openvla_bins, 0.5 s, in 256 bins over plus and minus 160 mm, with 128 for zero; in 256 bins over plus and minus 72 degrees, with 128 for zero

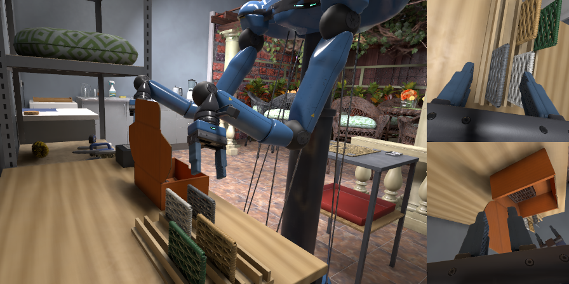R -276 -52 1009, 10 87 -48, 98 0 21, 30. L -11 72 645, 5 91 -41, -78 -22 -59, 68. Base. Camera 346, 5 -98 -20

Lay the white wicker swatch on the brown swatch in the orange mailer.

128 128 128 128 128 128 81 97 151 66 146 135 108 184 128 128 128
